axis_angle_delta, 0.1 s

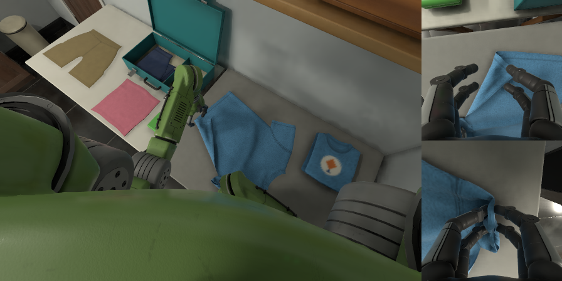R 148 -51 799, -1 -1 -100, -85 53 0, 2, tips 19 -8 145, 18 10 145, -18 12 146, -18 -7 145. L 436 154 877, 0 0 -100, 85 -53 0, 46, tips 18 31 147, 18 -31 147, -18 -31 147, -18 31 147. Base. Camera 85 11 1565, 34 7 -94, 20 -98 0

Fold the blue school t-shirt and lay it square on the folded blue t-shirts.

right position: 0.0 0.0 0.0; gripper: 6.3; thumb: 0.0 -3.3 0.1; index: 0.0 3.2 0.1; middle: 0.0 2.9 0.1; ring: 0.0 -3.5 0.1
left position: 0.0 0.0 0.0; gripper: 4.6; thumb: 0.0 0.0 0.0; index: 0.0 0.0 0.0; middle: 0.0 0.0 0.0; ring: 0.0 0.0 0.0
base: 0.0 0.0 0.0
